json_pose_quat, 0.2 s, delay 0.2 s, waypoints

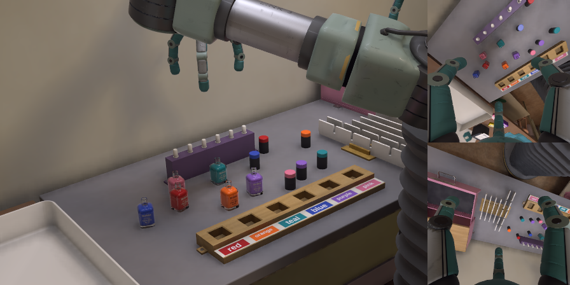R 433 -130 300, 0 0 -100, 0 100 0, 142, tips 0 -82 147, 71 41 147, -71 41 147. L 525 325 255, 0 0 -100, 7 -100 0, 123, tips 0 70 147, 60 -35 147, -60 -35 147. Base. Camera -531 749 616, 85 -34 -41, -40 -91 -6
{"right": {"position": [0.433, -0.130, 0.300], "rotation": [0.002, -0.001, -1.000, -0.001], "gripper": 0.142, "thumb": [0.000, -0.082, 0.147], "index": [0.071, 0.041, 0.147], "middle": [-0.071, 0.041, 0.147]}, "left": {"position": [0.525, 0.325, 0.255], "rotation": [0.000, 0.999, 0.036, -0.001], "gripper": 0.123, "thumb": [0.000, 0.070, 0.147], "index": [0.060, -0.035, 0.147], "middle": [-0.060, -0.035, 0.147]}, "base": [0.000, 0.000, 0.000]}

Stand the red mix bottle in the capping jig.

{"right": {"rotation": [0.001, -0.001, -1.000, -0.001]}, "left": {"position": [0.511, 0.360, 0.204], "rotation": [0.001, 0.995, 0.100, -0.001], "gripper": 0.106, "thumb": [0.000, 0.065, 0.147], "index": [0.050, -0.029, 0.147], "middle": [-0.050, -0.029, 0.147]}, "base": [0.000, 0.000, -0.001]}
